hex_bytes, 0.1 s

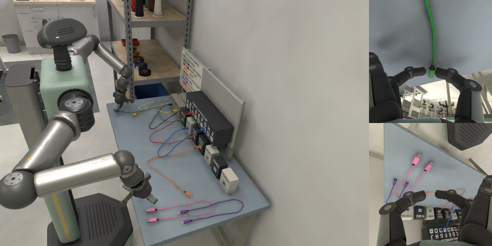R -93 867 667, 16 92 35, -81 -8 58, 16, tips 0 -18 129, 23 101 131, 0 16 130, -23 102 129. L -389 1004 1499, -22 97 13, -25 8 -97, 16, tips 0 18 129, 23 -101 131, 0 -16 130, -23 -103 129. Base. Camera 1020, 4 59 81, 100 -8 0

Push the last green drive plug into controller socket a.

800800800800800800DFF800800800800800800800800800800800800800801821800800800E01800800800800800800800800800800800800800800800
